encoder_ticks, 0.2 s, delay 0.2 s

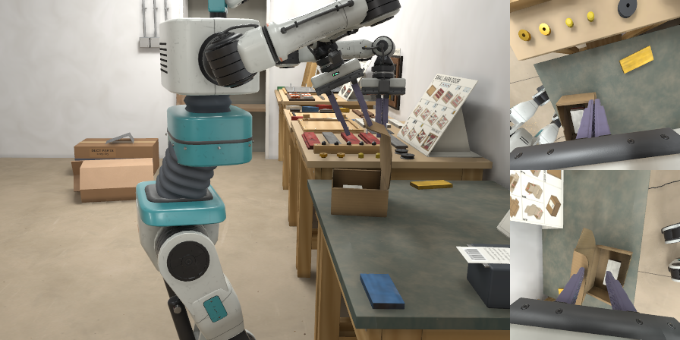R joints 114 16 -102 115 -94 88 28, 432 -52 1012, 40 -14 -91, -84 33 -42, 50. L joints 90 17 -85 53 -84 91 -75, 591 112 958, -5 -15 -99, 93 -37 1, 2. Torso joints 366. Base. Camera -198 -1328 1225, 26 94 -23, 96 -26 0
3340,2234,892,3351,982,3044,2365,50,3072,2240,1082,2656,1088,3088,1199,2,366,0,0,2048

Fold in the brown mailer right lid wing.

3324,2510,933,3431,1051,2975,2180,50,3072,2236,1081,2646,1089,3092,1195,0,365,0,0,2048
